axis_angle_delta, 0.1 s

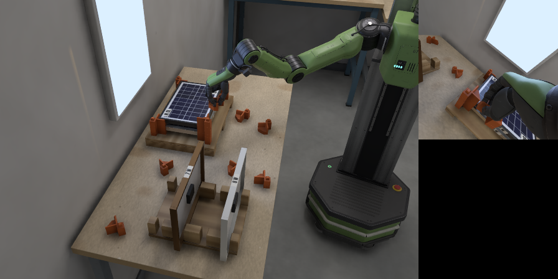R 590 -584 195, 3 1 -100, 41 -91 0, 2, tips 16 38 124, 24 55 125, 6 54 125, -10 43 56. Base. Camera 1624 -70 972, -68 -36 -64, -46 89 0

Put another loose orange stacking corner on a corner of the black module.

position: 0.4 0.0 -0.3; rotation: -0.28 0.94 -0.18 0.4; gripper: 0.0; thumb: 0.2 1.9 -0.7; index: -0.2 -0.8 -0.3; middle: -0.1 -0.9 -0.5; ring: 0.0 0.0 0.0
base: -1.2 0.0 -0.8
